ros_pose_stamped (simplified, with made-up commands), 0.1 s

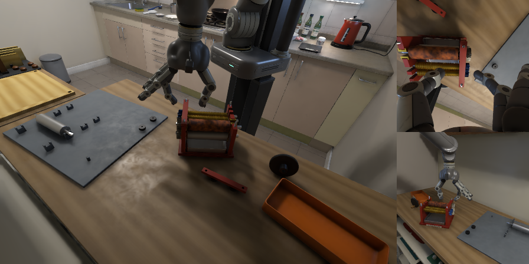R 484 244 180, 3 -2 -100, 84 -55 4, 66, tips 0 -54 176, 30 125 157, 0 35 178, -30 125 156. Base. Camera 745 682 480, -45 -62 -65, -84 54 7
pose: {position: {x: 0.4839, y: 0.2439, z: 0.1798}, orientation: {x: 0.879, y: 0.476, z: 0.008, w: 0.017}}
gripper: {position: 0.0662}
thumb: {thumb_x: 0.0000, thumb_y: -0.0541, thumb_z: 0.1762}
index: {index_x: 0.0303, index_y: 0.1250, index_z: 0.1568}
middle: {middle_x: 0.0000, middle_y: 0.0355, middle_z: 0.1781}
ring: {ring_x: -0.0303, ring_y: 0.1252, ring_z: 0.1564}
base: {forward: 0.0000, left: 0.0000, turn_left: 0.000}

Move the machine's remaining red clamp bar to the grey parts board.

pose: {position: {x: 0.4840, y: 0.2442, z: 0.1793}, orientation: {x: 0.879, y: 0.476, z: 0.008, w: 0.016}}
gripper: {position: 0.0480}
thumb: {thumb_x: 0.0000, thumb_y: -0.0431, thumb_z: 0.1762}
index: {index_x: 0.0303, index_y: 0.1249, index_z: 0.1568}
middle: {middle_x: 0.0000, middle_y: 0.0275, middle_z: 0.1781}
ring: {ring_x: -0.0303, ring_y: 0.1254, ring_z: 0.1568}
